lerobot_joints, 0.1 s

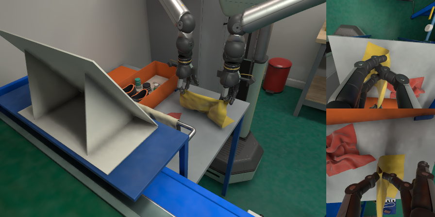R joints 97 18 -122 95 -60 4 -14, 516 -95 129, 0 0 -100, -100 0 0, 0, tips 0 -10 144, 23 89 140, 0 8 145, -23 85 143. L joints 99 23 -119 99 -63 4 -15, 513 114 152, -1 -1 -100, 100 1 -1, 0, tips 0 -4 141, 23 5 144, 0 -17 152, -23 4 144. Torso joints 887. Base. Camera 1274 372 711, -62 -49 -61, -59 80 -5
{"right_j1.pos": 97.5, "right_j2.pos": 18.1, "right_j3.pos": -121.9, "right_j4.pos": 95.3, "right_j5.pos": -60.1, "right_j6.pos": 4.3, "right_j7.pos": -13.7, "right_grip.pos": 0, "right_thumb_x.pos": 0.0, "right_thumb_y.pos": -10.1, "right_thumb_z.pos": 143.5, "right_index_x.pos": 23.0, "right_index_y.pos": 88.9, "right_index_z.pos": 140.1, "right_middle_x.pos": 0.0, "right_middle_y.pos": 8.1, "right_middle_z.pos": 144.7, "right_ring_x.pos": -23.0, "right_ring_y.pos": 84.8, "right_ring_z.pos": 142.7, "left_j1.pos": 98.5, "left_j2.pos": 23.0, "left_j3.pos": -118.7, "left_j4.pos": 98.8, "left_j5.pos": -63.5, "left_j6.pos": 4.3, "left_j7.pos": -15.0, "left_grip.pos": 0, "left_thumb_x.pos": 0.0, "left_thumb_y.pos": -4.2, "left_thumb_z.pos": 141.2, "left_index_x.pos": 23.0, "left_index_y.pos": 4.8, "left_index_z.pos": 144.4, "left_middle_x.pos": 0.0, "left_middle_y.pos": -17.3, "left_middle_z.pos": 152.1, "left_ring_x.pos": -23.0, "left_ring_y.pos": 4.5, "left_ring_z.pos": 144.2, "t1.pos": 887.0, "forward.pos": 0.0, "left.pos": 0.0, "turn_left.pos": 0.0}

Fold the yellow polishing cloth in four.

{"right_j1.pos": 96.2, "right_j2.pos": 17.0, "right_j3.pos": -122.5, "right_j4.pos": 91.7, "right_j5.pos": -59.3, "right_j6.pos": 4.7, "right_j7.pos": -15.8, "right_grip.pos": 0, "right_thumb_x.pos": 0.0, "right_thumb_y.pos": -4.3, "right_thumb_z.pos": 141.2, "right_index_x.pos": 23.0, "right_index_y.pos": 88.3, "right_index_z.pos": 140.4, "right_middle_x.pos": 0.0, "right_middle_y.pos": 0.0, "right_middle_z.pos": 141.4, "right_ring_x.pos": -23.0, "right_ring_y.pos": 89.2, "right_ring_z.pos": 139.6, "left_j1.pos": 97.2, "left_j2.pos": 21.9, "left_j3.pos": -119.3, "left_j4.pos": 95.3, "left_j5.pos": -62.6, "left_j6.pos": 4.4, "left_j7.pos": -17.0, "left_grip.pos": 0, "left_thumb_x.pos": 0.0, "left_thumb_y.pos": -8.5, "left_thumb_z.pos": 139.2, "left_index_x.pos": 23.0, "left_index_y.pos": 5.4, "left_index_z.pos": 143.7, "left_middle_x.pos": 0.0, "left_middle_y.pos": 5.2, "left_middle_z.pos": 143.1, "left_ring_x.pos": -23.0, "left_ring_y.pos": 4.9, "left_ring_z.pos": 144.4, "t1.pos": 887.0, "forward.pos": -0.1, "left.pos": 0.0, "turn_left.pos": 0.0}
